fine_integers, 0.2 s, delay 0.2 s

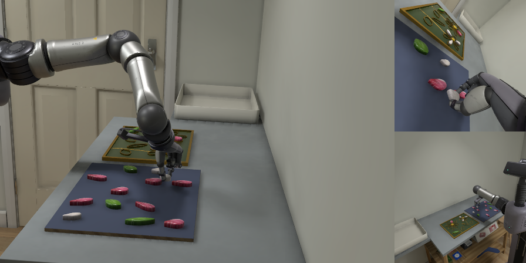R 106 -595 47, 0 0 -100, 100 -5 0, 7, tips 13 26 104, 13 55 105, 6 36 57, -8 34 51. Base. Camera -894 -1115 520, 87 38 -30, 42 -91 5
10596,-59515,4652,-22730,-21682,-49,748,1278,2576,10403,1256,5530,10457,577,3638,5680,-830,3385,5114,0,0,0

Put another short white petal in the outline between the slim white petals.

14952,-56178,5565,-27328,-15480,-46,0,1346,3493,10144,1456,4519,10262,575,3640,5458,-830,3386,4846,-2,2,4
